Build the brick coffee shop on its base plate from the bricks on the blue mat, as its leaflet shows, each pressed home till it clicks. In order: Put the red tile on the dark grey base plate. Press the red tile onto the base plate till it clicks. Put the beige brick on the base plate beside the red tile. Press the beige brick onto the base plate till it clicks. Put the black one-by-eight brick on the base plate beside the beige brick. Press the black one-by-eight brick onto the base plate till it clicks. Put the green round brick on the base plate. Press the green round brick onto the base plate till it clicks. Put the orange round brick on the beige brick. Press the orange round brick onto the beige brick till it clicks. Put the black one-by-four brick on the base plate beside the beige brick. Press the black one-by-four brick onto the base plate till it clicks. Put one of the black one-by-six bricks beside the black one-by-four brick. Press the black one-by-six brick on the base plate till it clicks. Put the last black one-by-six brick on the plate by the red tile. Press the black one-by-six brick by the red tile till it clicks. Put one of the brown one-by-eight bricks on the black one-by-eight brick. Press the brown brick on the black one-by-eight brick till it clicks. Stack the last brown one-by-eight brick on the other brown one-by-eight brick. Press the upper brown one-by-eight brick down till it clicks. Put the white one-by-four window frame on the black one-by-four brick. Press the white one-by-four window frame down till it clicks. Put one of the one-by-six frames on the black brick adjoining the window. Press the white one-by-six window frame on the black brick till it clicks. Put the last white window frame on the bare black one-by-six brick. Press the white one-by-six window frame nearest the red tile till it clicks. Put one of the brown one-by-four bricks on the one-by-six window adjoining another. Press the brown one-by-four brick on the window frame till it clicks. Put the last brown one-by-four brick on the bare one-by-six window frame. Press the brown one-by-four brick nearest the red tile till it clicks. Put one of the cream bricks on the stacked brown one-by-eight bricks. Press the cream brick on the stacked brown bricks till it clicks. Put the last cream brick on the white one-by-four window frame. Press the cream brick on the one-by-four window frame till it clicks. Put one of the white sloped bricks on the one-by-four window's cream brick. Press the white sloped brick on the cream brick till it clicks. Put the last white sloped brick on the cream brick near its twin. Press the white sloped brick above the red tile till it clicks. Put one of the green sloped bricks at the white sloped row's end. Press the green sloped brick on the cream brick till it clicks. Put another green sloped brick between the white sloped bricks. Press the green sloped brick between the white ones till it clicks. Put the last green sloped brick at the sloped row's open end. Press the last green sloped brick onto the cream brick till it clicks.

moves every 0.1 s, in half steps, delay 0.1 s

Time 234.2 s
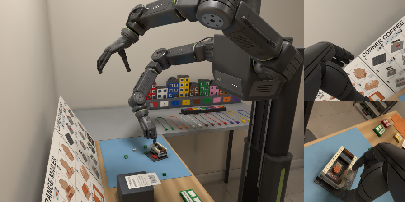C516 R506630539506600506553502415027t513512605i513566605m505536562r492534555l482533550e520542605 L473535479500600500596500528081t513510603i518411604m503410605r489410602l476412586e550484431

R500506504
R503512501
R503516501500500500500
R502518499
R501518502i499501500
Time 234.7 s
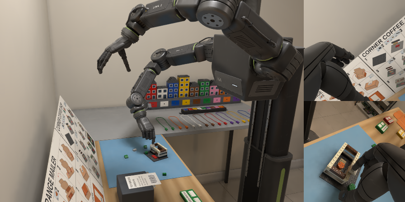C516 R505631541509599509553503415027t513511605i513566605m505536562r492534555l482533550e520543603 L474535479500600500596500528081t513510603i518411604m503410605r489410602l476412586e550484431

Ri499501500
R501512502
R501504502i499502501
R502494499
R502486499
